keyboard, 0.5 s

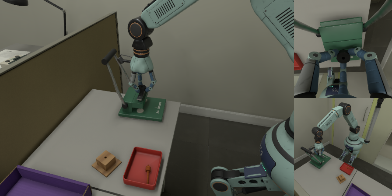R -21 444 714, -1 100 1, 74 0 67, 27, tips 0 -20 145, 20 11 145, -19 12 145. Base. Camera 557, 0 57 82, 100 0 0

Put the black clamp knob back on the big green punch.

> r1 e54 x14 thumb 0 -22 15 index 28 14 28 middle -27 16 28
